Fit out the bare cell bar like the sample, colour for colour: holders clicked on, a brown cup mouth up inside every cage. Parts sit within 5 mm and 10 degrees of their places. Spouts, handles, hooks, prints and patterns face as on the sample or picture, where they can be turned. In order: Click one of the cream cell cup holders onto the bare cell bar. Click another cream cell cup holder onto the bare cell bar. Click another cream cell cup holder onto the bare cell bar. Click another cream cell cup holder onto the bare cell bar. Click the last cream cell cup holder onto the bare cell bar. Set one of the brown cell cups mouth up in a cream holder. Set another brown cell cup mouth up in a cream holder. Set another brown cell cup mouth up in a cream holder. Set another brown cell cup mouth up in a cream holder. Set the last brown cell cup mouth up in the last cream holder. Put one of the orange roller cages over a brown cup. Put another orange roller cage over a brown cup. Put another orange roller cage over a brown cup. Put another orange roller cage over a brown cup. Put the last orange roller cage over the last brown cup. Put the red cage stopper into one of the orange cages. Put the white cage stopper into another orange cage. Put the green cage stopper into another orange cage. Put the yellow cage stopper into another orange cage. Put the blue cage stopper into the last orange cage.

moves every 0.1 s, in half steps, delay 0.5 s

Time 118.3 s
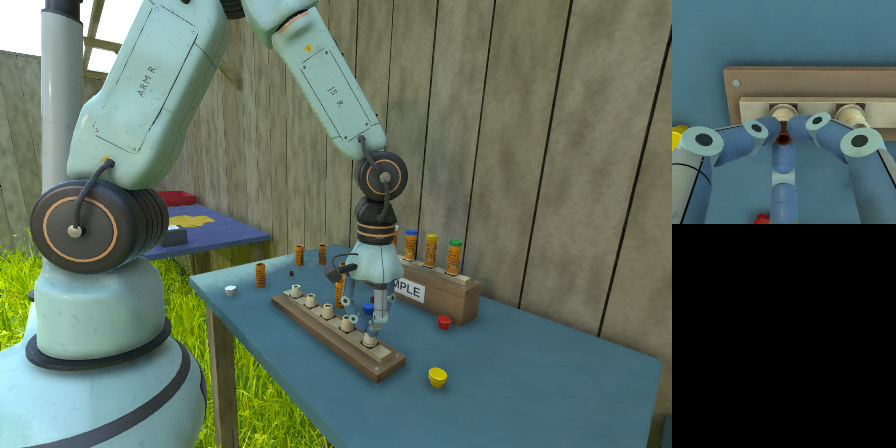C512 R514562367500600500482500598008t500488646i510506647m489506647e459433365

hold
R500500500
Rt500505500i496498500m505498500
hold
Rt500505500i496498500m505497500
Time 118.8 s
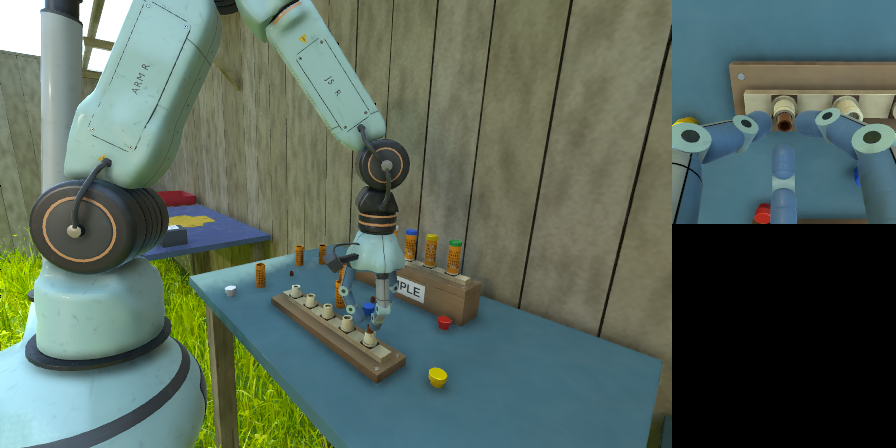C512 R515558367500600500482500598021t500481647i516509647m484509647e456431365

Rt500505500i495498500m505497500
Rt500505500i495498500m505497500
Rt500505500i495497500m505497500
Rt500505500i495497500m505497500
Rt500505500i495497500m505497500
Rt500501500i498499499m503498499
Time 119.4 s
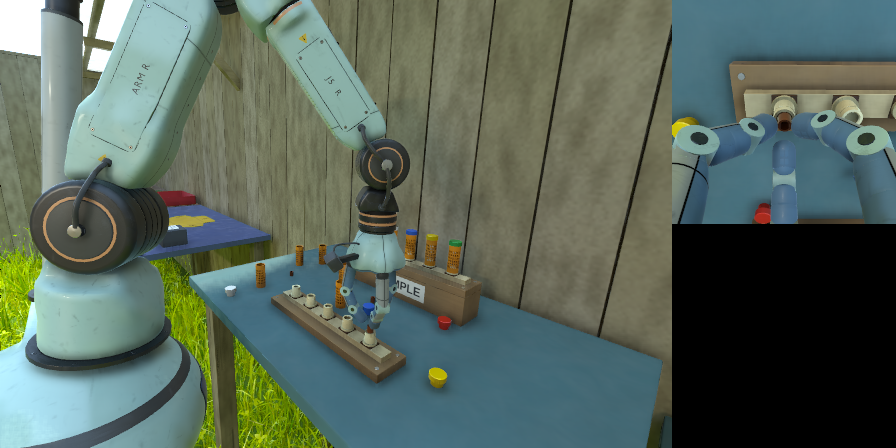C512 R515558367500600500482500598012t500486647i513507647m488507647e456431365

R500504500t500505498i494496497m507496496
R499510502t500506497i493496496m508496495
R499516502m507496496
R500518500
R498518499
